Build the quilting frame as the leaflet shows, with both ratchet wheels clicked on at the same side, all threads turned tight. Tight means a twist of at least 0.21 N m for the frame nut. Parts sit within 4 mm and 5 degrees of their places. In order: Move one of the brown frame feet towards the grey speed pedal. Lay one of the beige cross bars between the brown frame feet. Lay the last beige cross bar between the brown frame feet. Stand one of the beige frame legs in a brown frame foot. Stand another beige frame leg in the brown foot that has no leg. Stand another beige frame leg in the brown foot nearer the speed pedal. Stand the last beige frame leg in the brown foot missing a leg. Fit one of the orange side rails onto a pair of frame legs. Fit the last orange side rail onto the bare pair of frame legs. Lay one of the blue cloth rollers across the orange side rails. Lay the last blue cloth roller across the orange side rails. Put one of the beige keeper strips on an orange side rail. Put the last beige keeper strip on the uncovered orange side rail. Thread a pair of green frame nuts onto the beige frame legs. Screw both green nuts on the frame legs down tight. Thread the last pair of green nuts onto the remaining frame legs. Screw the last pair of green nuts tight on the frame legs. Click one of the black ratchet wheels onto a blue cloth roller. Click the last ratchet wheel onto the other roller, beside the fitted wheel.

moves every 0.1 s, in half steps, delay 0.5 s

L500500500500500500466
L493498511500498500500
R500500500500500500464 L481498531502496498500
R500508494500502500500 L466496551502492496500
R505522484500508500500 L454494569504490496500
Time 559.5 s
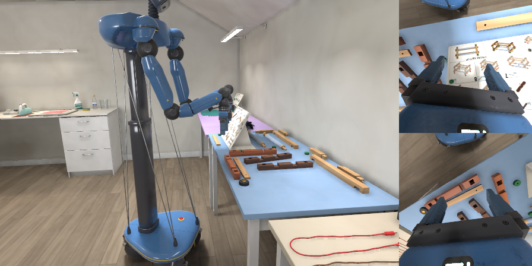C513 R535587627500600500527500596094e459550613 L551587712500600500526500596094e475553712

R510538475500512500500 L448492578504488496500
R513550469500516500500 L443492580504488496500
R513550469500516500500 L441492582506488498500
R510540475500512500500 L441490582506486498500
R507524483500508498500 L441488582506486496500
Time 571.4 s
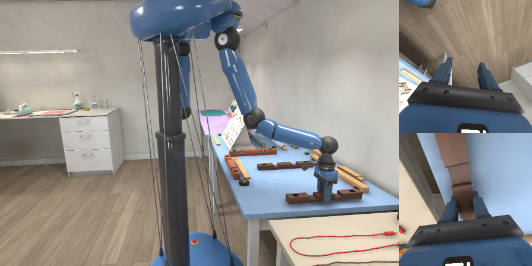C513 R628632499500600500492500600036e560549533 L436576713490598519416482550060e473554638

R500508500
R500508500
R500506500
R500504500
R500504500
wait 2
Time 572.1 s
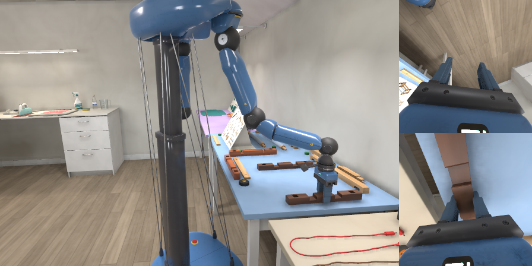C513 R628633499500600500492500600036e560549533 L436576713490598519416482550060e473554638

hold
R500504500499500498521
hold
hold
hold
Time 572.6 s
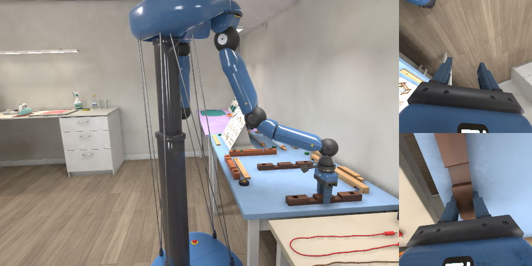C513 R628634499500600500492500600036e561548532 L436576714490598519416482550060e473554638

hold
hold
hold
hold
R500488500
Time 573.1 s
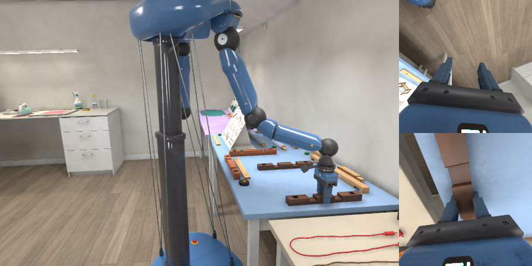C513 R628634499500600499492501600042e561548533 L436576713490598519416482550060e473554638

R500466500
R500450500500498500485
R502444499500496500500
R506448495501488502500
R514454492501476502500
R522458489500468500500
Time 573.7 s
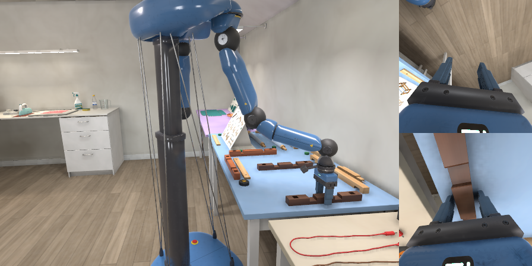C513 R628634499501600499492501600057e560549533 L436576713490598519416482550060e473554638

R525456486500466500500
R526456485501464502500
R528454484501464502500
R528454484500466500500
R528452484500466500500
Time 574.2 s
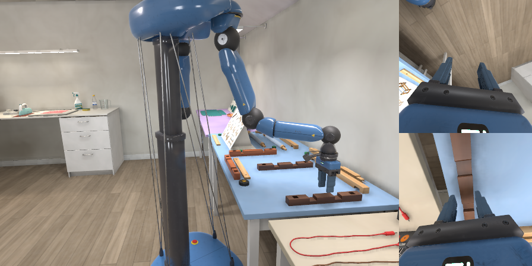C513 R630620498500600500482501598042e559549533 L436576713490598519416482550060e473554638

R529452483500466500500
R529452483500466500500
R529452483500466500500
R529452483500466500500
R528452484500466500500
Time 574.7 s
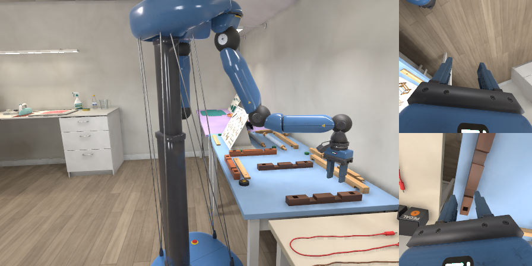C513 R637608494500600500450500587042e566546530 L436576713490598519416482550060e473554638

R526454485500466500500
R522460486500470500500
R517468489500478500500
R511480494500488500500
R503492498
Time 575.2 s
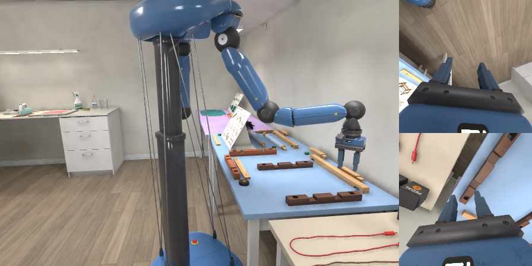C513 R646594489500600500424500565042e574541525 L436576713490598519416482550060e473554638

hold
R500500500499500498500
hold
R500500500500500500500
B500500503
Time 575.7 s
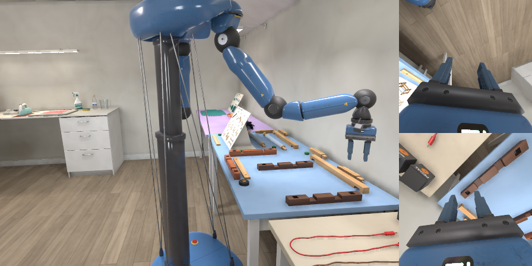C513 R651584486500600500411500545042e580536522 L436576713490598519416482550060e473554638

B499499513
B498497528
B497496542
B496495552
B495494561
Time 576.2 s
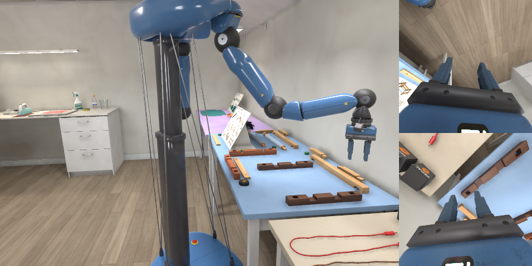C513 R651584486500600500411501545042e580536522 L436576713490598519416482550060e473554638

B495494567
B495494571
B495494571
B495493568
B495494561
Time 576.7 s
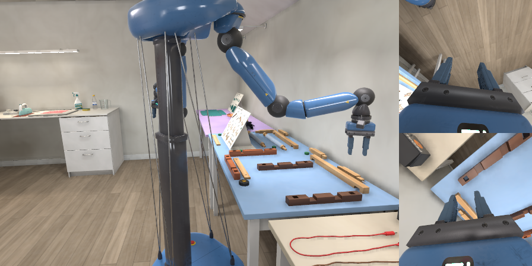C513 R661584504500600500406500534042e587536532 L420576704488598518410482540060e466554634

B496495553
B497497542
B498498529
B499499514
hold
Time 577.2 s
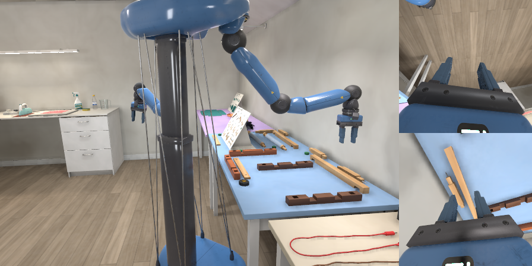C513 R675584549500600500400500508042e596536556 L390576678484598514403482515060e453554622

R500500500
hold
hold
hold
R500500500 L498502500
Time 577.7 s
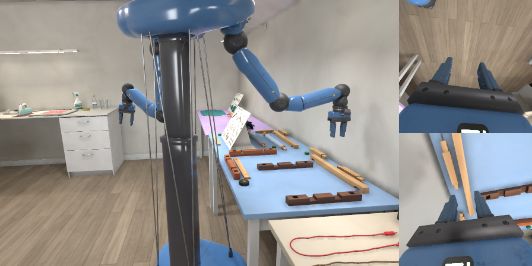C513 R678584574500600500400500494042e598536569 L377576661482598512402482501060e447554615

R500510500e500510500 L500510500e500510500
R500526500e500528500 L500526500e500528500
R500542500e498540500 L500540500e500540500
R500550500e498542500 L500550500e504542498
R500548500e498542500 L500548500e504540498
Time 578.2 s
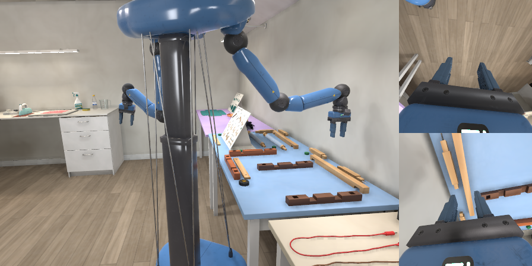C513 R678584573500600500400500494042e598536569 L377576662482598512402482501060e447554615

R500540500e500540500 L500540500e500540500
R500538500e500540500 L500538500e500540500
R500534500e500540500 L500534500e498540502
R500522500e502536500 L500522500e495536505
hold
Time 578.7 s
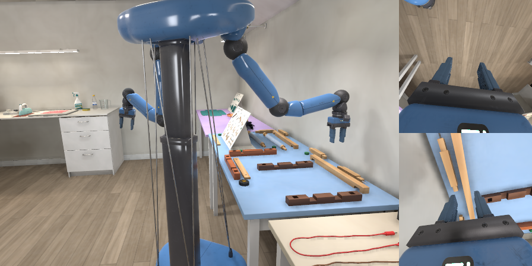C513 R678593573500600500400500494042e598544569 L377585662482598512402482501060e448562615

hold
hold
hold
hold
R500524500 L500502500
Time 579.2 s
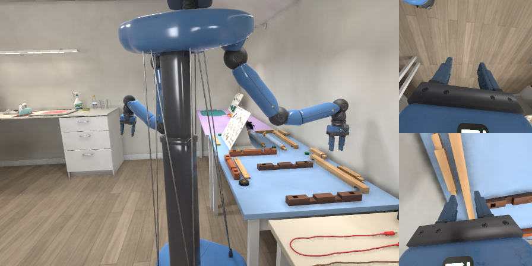C513 R678603573500600500400500494042e598555569 L377595662482598512402482501060e447573615

R500548500
R500566498 L500500500
R502576498
R502576498
R500568500
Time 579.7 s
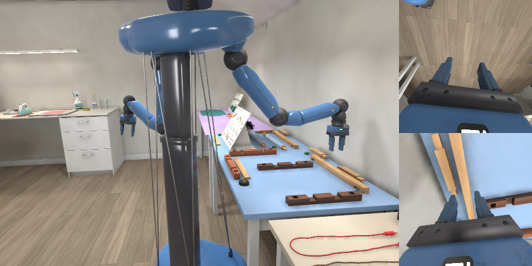C513 R678603573500600500400500494042e598555569 L377595662482598512402482501060e447573615

R500558500
R500550500
R500540500
R500530500
R500514500
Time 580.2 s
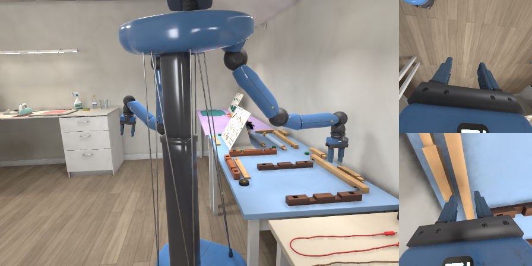C513 R678621573500600500400500494042e598555569 L377595662482598512402482501060e447573615

hold
R500500500
R500500500500500500460
hold
hold
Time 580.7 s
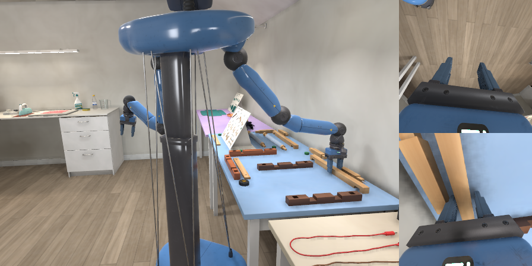C513 R678634573500600500400500494042e601553569 L377595662482598512402482501060e447573615

hold
hold
hold
hold
hold
R500486500
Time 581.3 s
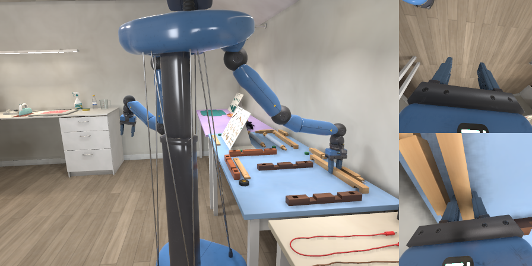C513 R678634573500600500400500494030e601553569 L377595662482598512402482501060e447573615

R500466500
R500442500
R494430497
R467442480
R439464463500498500500
R420486451
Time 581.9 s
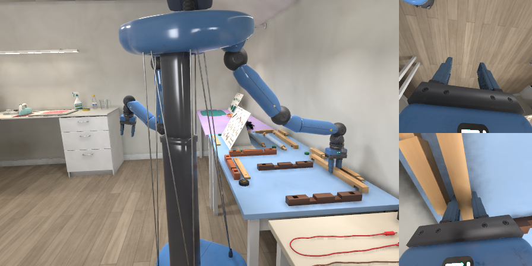C513 R678633573500600500400500494030e601553569 L377595662482598512402482501060e447573615

R413494446
R411500446
R411500448500498502500
R413500450
R420502455
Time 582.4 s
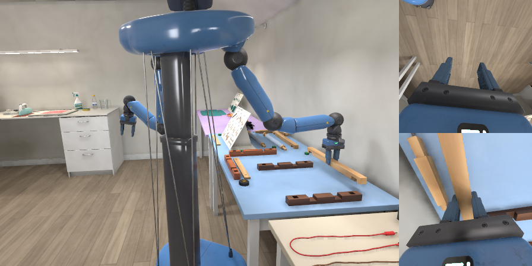C513 R669619568501600500400501493030e591560567 L377595662482598512402482501060e447573615

R440508467
R461516479
R483524490
R496530497
R500520500
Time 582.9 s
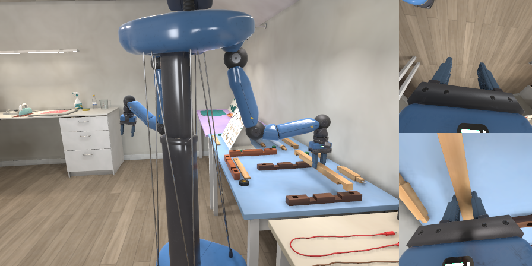C513 R645619553500600501400500492030e568570563 L377595662482598512402482501060e447573615

R500506500
hold
R500498500
hold
hold
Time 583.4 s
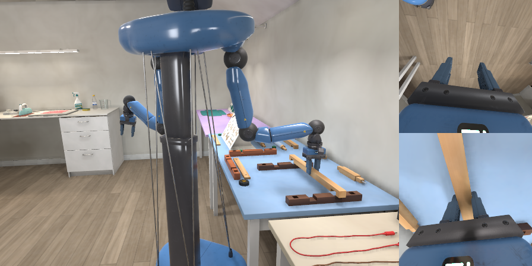C513 R638625550500600500400500492030e559572564 L377595662482598512402482501060e447573615

R500502502
R500506502498500500500
R498510500
R500512500
R500514500
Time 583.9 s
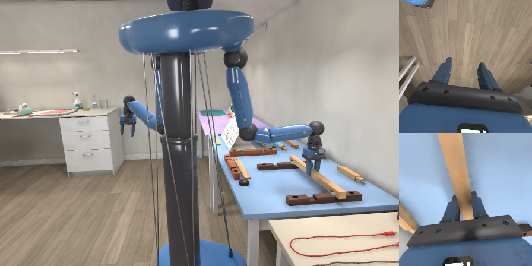C513 R638626550500600500400500492030e559572564 L377595662482598512402482501060e447573615

R500512500
R500512500
R500512500
R500514500
hold
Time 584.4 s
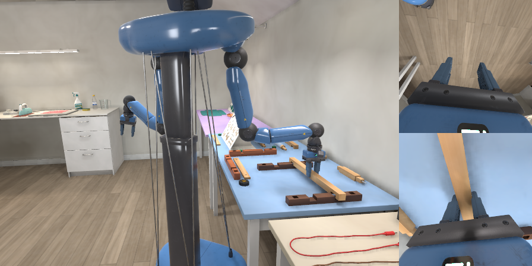C513 R638629550500600499400500492030e559572564 L377595662482598512402482501060e447573615

hold
hold
hold
hold
R500496500
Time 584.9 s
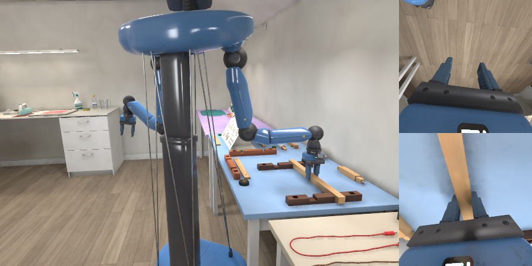C513 R638632550500600500400500492030e559572564 L377595662482598512402482501060e447573615

R500496500
hold
hold
hold
R498502500
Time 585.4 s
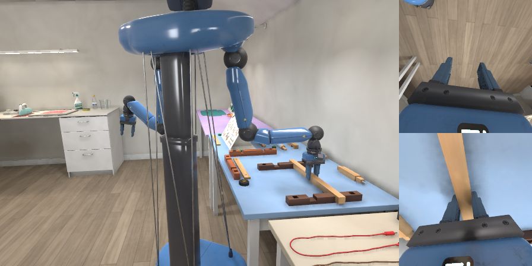C513 R638632550500600499400500492030e559572564 L377595662482598512402482501060e447573615

R498508500
R500510500
R500508500
R500504500
hold
R500506500
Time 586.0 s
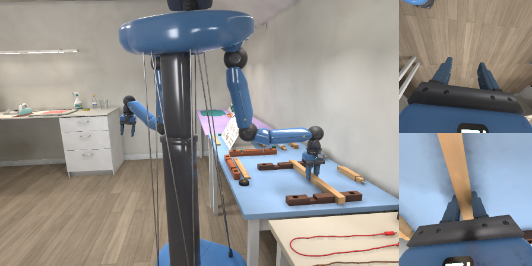C513 R638632550500600499400500492030e559572564 L377595662482598512402482501060e447573615

hold
hold
R500508500500500500521
hold
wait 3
R498498500
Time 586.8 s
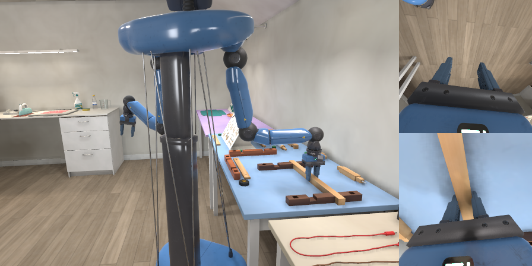C513 R638633550500600500400500492030e559572564 L377595662482598512402482501060e447573615

R498484500
R498464500
R502448504
R505440511502500502500
R514436533506500501500
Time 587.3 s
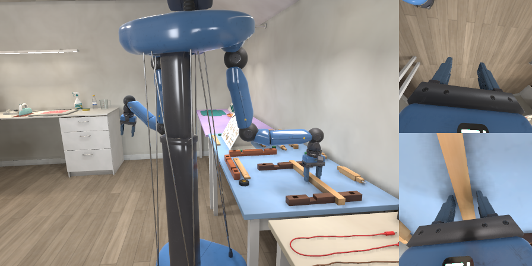C513 R638635550500600500400500492051e559572564 L377595662482598512402482501060e447573615

R526438561510502501500
R530444581510502501500
R533450591512500501500
R533454593512500501500
R533454593512500499500
